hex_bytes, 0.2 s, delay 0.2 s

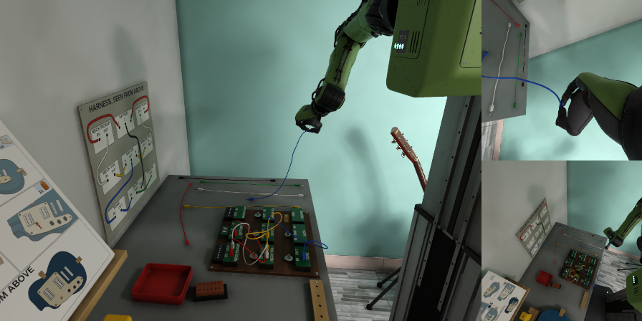R 248 333 1074, 36 80 48, -70 -11 70, 0, tips 16 36 106, 20 55 108, 6 46 61, -10 44 55. Base. Camera 1412, -1 38 92, 100 2 0

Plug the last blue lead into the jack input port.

97A770835894950744FFF8088107F38057EC7F2800800800800800800800800800
